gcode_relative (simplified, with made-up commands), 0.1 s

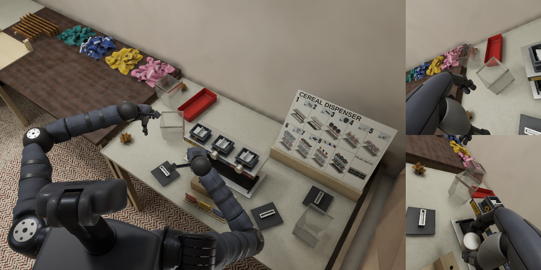R 527 -131 211, 11 11 -99, 96 25 14, 27, tips 16 26 124, 24 67 125, 6 68 125, -10 43 56, -22 42 51. L 651 69 308, 0 1 -100, -100 3 0, 77, tips 15 -1 124, 24 -92 126, 6 -93 126, -10 -40 66, -22 -39 59. Base. Camera -195 -320 1337, 61 11 -78, 12 -99 -5

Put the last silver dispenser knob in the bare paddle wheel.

T1 G91 G1 X1.0 Y4.3 Z-0.4 A-3.2 B-2.1 C1.6 S12.1
